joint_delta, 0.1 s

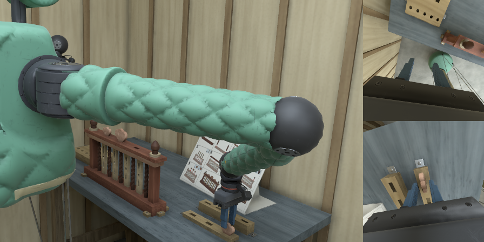R joints 90 66 -122 120 -107 63 -32, 586 -372 56, 0 0 -100, -100 -1 0, 29. L joints 124 106 -107 135 95 -107 -142, 418 560 392, 0 0 -100, 12 -99 0, 47. Torso joints 773. Base. Camera -320 -1099 666, 66 72 -22, 74 -67 5

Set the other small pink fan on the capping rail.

R489496500493492492506500 B500500500
